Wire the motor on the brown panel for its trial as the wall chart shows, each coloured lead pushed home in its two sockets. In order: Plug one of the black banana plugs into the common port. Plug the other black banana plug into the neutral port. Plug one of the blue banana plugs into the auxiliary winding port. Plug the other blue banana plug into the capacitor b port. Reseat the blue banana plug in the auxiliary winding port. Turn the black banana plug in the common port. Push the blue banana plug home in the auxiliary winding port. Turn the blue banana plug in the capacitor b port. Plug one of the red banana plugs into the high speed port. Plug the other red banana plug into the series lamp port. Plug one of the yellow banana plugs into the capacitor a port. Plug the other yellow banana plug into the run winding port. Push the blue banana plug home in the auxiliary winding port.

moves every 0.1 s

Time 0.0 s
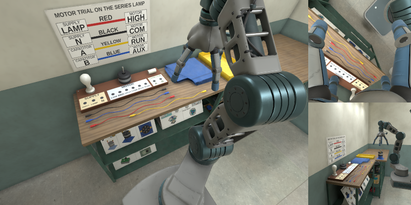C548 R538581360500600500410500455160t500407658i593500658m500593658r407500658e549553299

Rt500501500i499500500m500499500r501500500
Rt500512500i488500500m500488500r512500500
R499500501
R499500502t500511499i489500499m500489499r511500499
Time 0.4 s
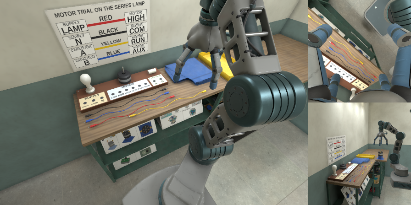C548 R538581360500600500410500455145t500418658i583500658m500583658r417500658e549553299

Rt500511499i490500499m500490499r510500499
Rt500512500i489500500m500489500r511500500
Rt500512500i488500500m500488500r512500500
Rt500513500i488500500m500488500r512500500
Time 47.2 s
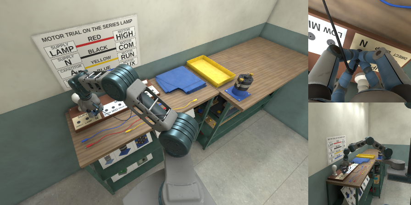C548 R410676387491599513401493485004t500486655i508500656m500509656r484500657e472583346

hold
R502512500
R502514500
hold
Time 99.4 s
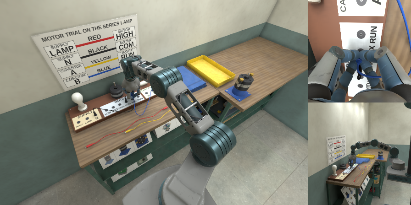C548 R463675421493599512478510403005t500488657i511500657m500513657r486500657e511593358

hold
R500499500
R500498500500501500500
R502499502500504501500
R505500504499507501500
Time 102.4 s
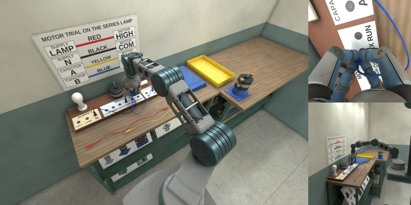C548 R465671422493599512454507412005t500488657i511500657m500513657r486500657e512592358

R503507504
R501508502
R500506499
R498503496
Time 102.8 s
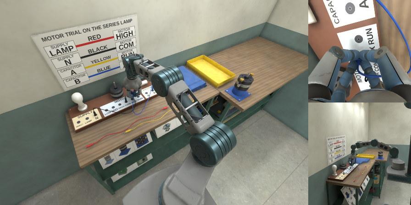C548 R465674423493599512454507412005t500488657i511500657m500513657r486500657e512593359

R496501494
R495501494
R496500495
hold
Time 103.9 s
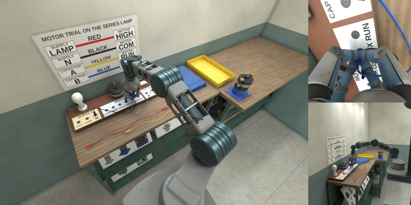C548 R463674420492599512454507412005t500488657i511500657m500513657r486500657e511593358

R499504501
R500504500
R500505500
hold
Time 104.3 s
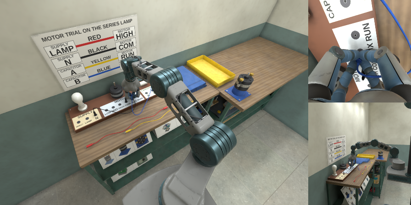C548 R463676421492599512454507412005t500488657i511500657m500513657r486500657e511593358

hold
R500504500
hold
hold
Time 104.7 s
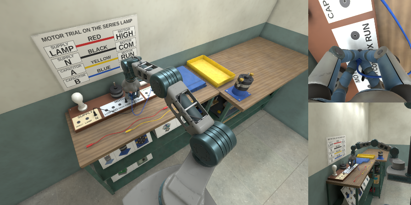C548 R463676421492599512454507412005t500488657i511500657m500513657r486500657e511593358

hold
R499501500
Rm500469478
Rt500514492i479500486m500477485r524500485
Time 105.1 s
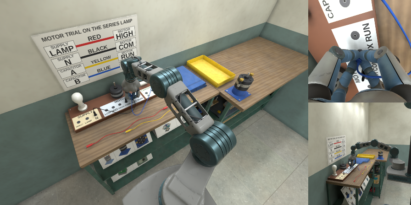C548 R463676421493599512454507412005t500488657i511500657m500513657r486500657e511594358

R500500500t500502498i495500496m500493495r508500495
Rt500493500i507500500m500505499r496500499
Rt500492501i508500501m500507500r494500500
Rt500493501i508500501m500507500r494500500
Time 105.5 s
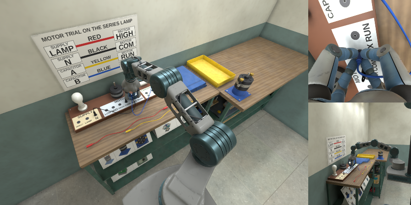C548 R463676421493599512454507412017t500481657i517500657m500517657r482500657e511594358

Rt500497501i505500501m500505501r497500501
Ri501500500m500502501
Rt500501500
Rr501500500
hold
R500499500t500494500i506500500m500507500r494500500e501502499
R501490499t500493500i507500500m500509500r493500500e502498498
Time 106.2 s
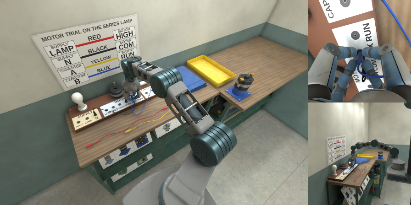C548 R463676421492599512454507412026t500477657i522500657m500522657r478500658e511594358

R501478497m500509500e503492496
R500466494500497500500m500507500e504484493
R497461492500493499500m500503500e501483493
R487470488501489498500m500498500
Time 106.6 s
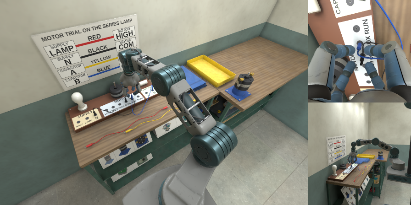C548 R462662418492599512460508409037t500474657i527500657m500530657r474500658e512589355

R477484486501487498500
R477503488500486498500m500497500
R485513494500488499500
R494511498501493499500
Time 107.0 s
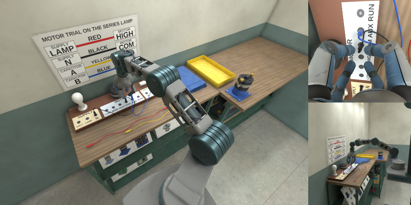C548 R454663414492599511477509403034t500474657i527500657m500527657r474500658e508588354

hold
R499500499500500500500
hold
hold
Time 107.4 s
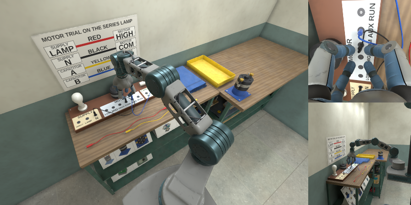C548 R454664413493599512478510403034t500474657i527500657m500527657r474500658e507588353

hold
hold
R500509501
R499519502
R499524502
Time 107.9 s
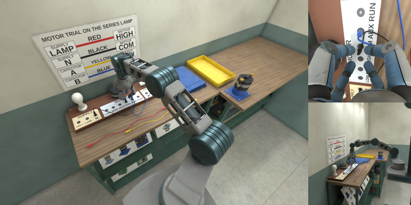C548 R454667414493599512478510403034t500474657i527500657m500527657r474500658e507590354

R499522502
R499518501e499512502
R499514501
R500510501
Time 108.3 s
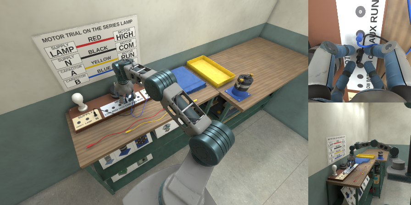C548 R453676414493599511478510403034t500474657i526500657m500527657r474500658e506595355

R500507501
R500504500
hold
hold
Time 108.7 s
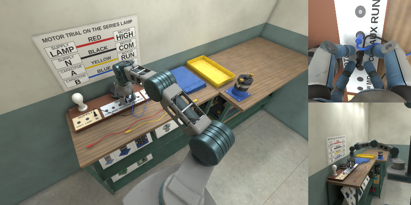C548 R453678415493599512478510403034t500474657i526500657m500527657r474500658e506596356

hold
Rt500505500i496500500m500495500r506500500
hold
Rt500505500i496500500m500495500r506500500
Rt500505500i496500500m500495500r506500500
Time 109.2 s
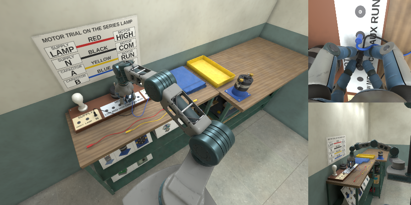C548 R453678415493599512478510403023t500479658i522500657m500522657r480500658e506596356

Rt500505500i496500500m500495500r506500500
Rt500505500i496500500m500495500r506500500
Rt500505500i496500500m500495500r506500500
Rt500505500i496500500m500495500r501500499
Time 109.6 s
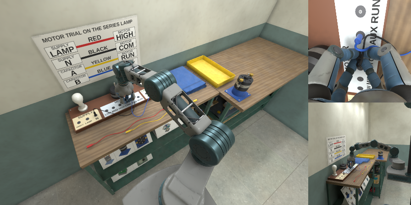C548 R453678415493599512478510403011t500485658i518500657m500516657r485500658e506596356

Rt500505500i496500500m500495500r500500499
Rt500500499i495500500m500495500
R500500500500499500500i495500500m500500499
Ri495500500m500500499
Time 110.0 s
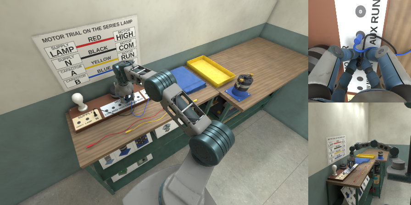C548 R453678415492599512479510403010t500485658i513500658m500514658r484500658e506596356

Rt500505498i495500497m500493496r506500497
Rt500512494i485500490m500481490r517500491
Rt500516491i478500485m500474485r524500486
R500500500
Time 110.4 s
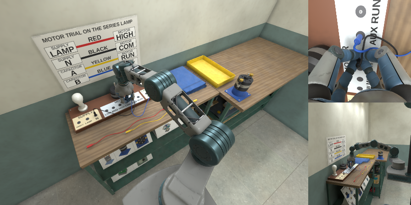C548 R453678415493599511479510403006t500487656i511500656m500512657r486500657e506596356

R500500500500505501500t500515492r523500486
R500500500499514502500i479500486m500475484
R500500500498526503500t500516491i478500486m500474484r524500485
R500500501497537504500t500517490i476500484m500473482r526500483
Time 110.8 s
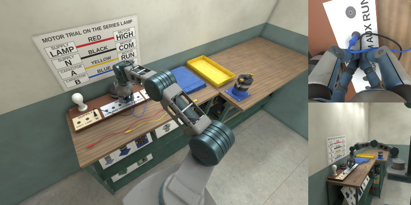C548 R453678415492599511453507412005t500488656i511500656m500512657r486500657e506596356

R500500500497544505500t500519489i474500482m500470480r529500481e500502499
R500500500497546505500t500520488i472500480m500468478r530500479
R500500500497546505500
R500500501497546506500
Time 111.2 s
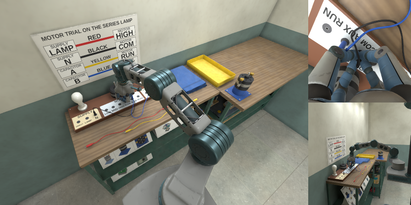C548 R453677415493599512408498460005t500488656i511500656m500512657r486500657e505594355

R500500501497546506500e502501499
R500501500497547506500
R500501500497543505500
R500501500497535505500
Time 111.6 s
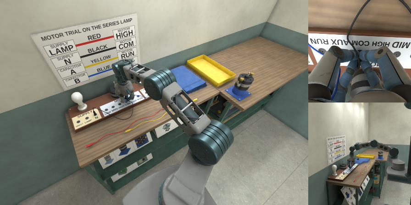C548 R453676415493599512403491523005t500488656i511500656m500512657r486500657e505594355

R500501501498524503500e502504500
R501501501499511502500
hold
hold
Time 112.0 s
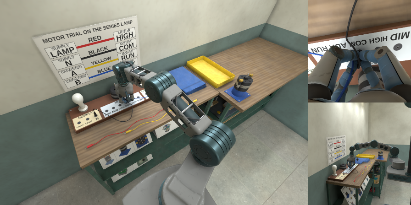C548 R453679415493599512408489537005t500488656i511500656m500512657r486500657e506597356

hold
R500501500
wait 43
Rm500469478r529500480
Rt500510493i483500488m500479486r519500487
R500500501t500494499i503500498m500501496r499500497
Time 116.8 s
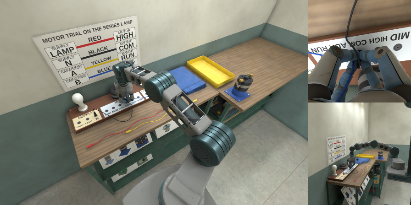C548 R453679415493599512408489537006t500488656i511500656m500512657r486500656e506597356

Rt500487501i518500502m500516500r485500501
Rt500483502i520500502m500519500r483500501
Rt500485502i518500502m500517502r484500502
R500500499t500493501i508500501m500508501r493500501
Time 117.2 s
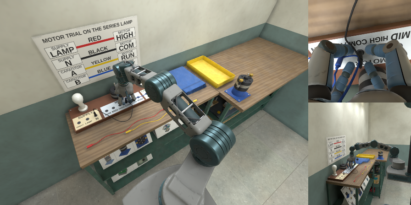C548 R453679415492599512408489537041t500470657i531500657m500530657r470500657e506597356

Ri502500500m500502500
Ri499500500
Rr501500500
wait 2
R500495500501495499500t500497500i503500500m500503500r497500500
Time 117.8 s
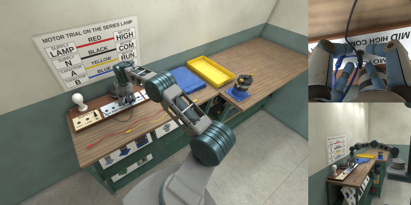C548 R454679415492599512408489536043t500469658i531500657m500531657r470500658e506597356

R500489500501491499500
R500482500501489499500
R500477501501489499500i501500500
R500472500500493499500
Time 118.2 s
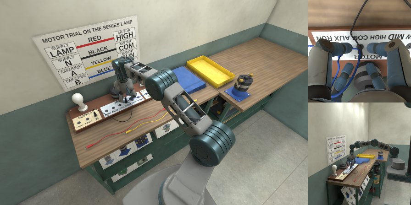C548 R453670415492599512403490521048t500466658i533500657m500534657r467500658e507594355

R499468500
R500469500
R500472500e500493499
R500478500
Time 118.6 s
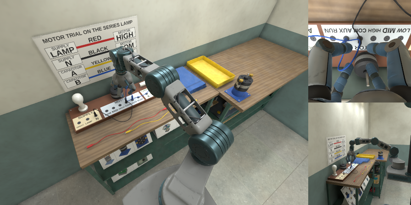C548 R453658415492599512403490521048t500466658i533500657m500534657r466500658e507589354

R500485500
R500493500
hold
hold
hold
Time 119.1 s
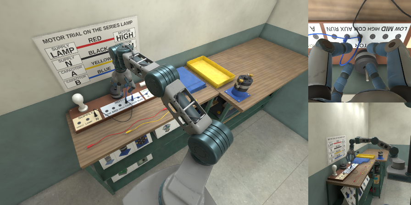C548 R453656415492599512403490521048t500466658i533500657m500534657r466500658e507588354

R500493500t500496500i504500500m500504500r496500500
R500485500501498499500
R500480500501494499500
R501480500501487498500
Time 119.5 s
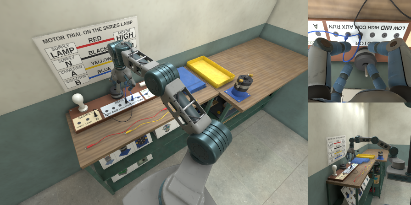C548 R453650415493599512402491517055t500463658i537500657m500537657r463500658e507586353

R503484503502475497500
R504489504503464496500
R506495505503456495500e503497503
R507497506503452494500e503499503
